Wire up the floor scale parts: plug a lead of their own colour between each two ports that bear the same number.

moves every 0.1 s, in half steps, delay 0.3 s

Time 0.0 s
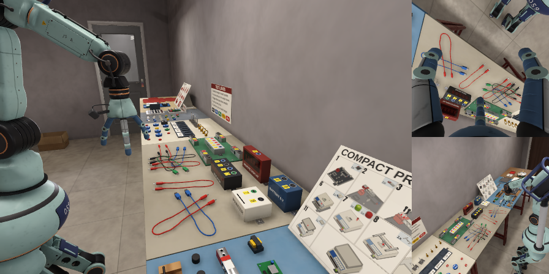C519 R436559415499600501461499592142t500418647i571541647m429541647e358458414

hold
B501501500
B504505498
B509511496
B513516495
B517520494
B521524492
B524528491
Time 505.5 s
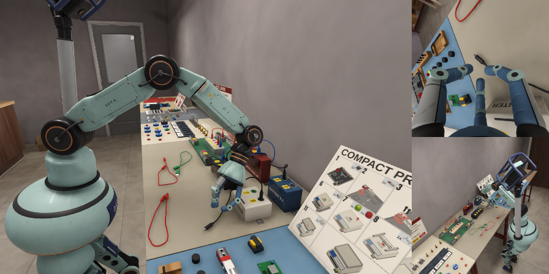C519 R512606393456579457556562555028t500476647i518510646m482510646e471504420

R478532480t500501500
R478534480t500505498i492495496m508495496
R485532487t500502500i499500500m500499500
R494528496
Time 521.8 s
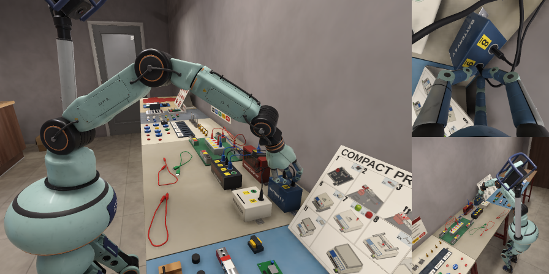C519 R575592411546586520579450536011t500484647i507507644m488508647e469501409

R502514504
R504506504m509495496
R504500504
R504496504
R502494504
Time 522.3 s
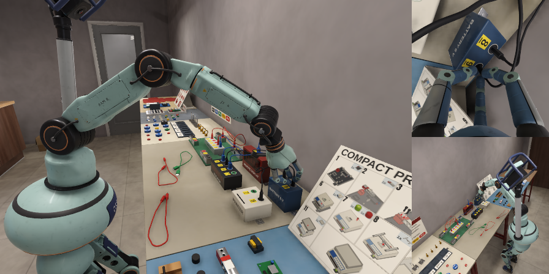C519 R575592411546587520579450536010t500484647i507506643m488506647e469501409

R500494502m508499497
R498494502m507499497
Rm506498497
Ri498498499
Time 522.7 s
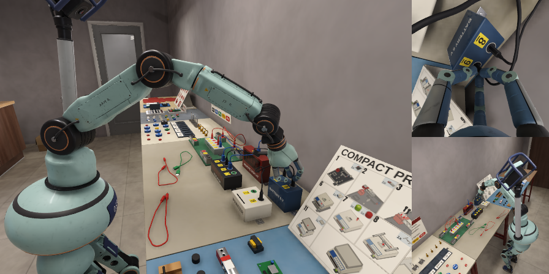C519 R576591412545587520579451536007t500484647i506503643m489504647e469501409

Ri498498499
Rt500496500i513508504m492507500
Rt500492500i516511505m486511500
Rm485512500
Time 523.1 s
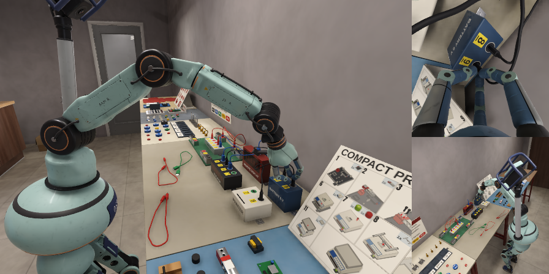C519 R576590412545587520579451536004t500484647i505502642m491503646e469501409

Rm492505501
Ri503502500m499500501
hold
hold
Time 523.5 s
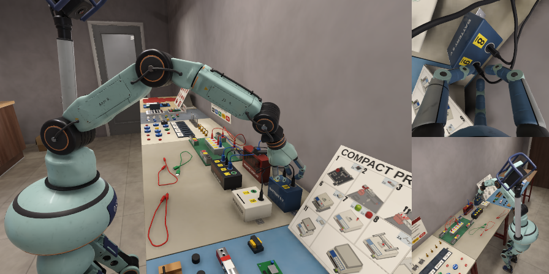C519 R576590412545587520579451536031t500477647i519511647m478513646e469501410

R500498500
R498494498
R496490498
R492484497
R482472499
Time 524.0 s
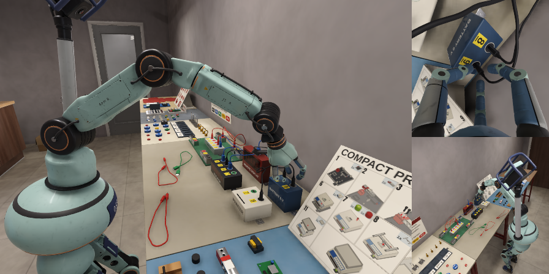C519 R575590412545587520579451536031t500476647i520512646m479512647e468500409

R464462503498498502500
R433462511494490506500
R404468518489482509500
R392480525485476511500
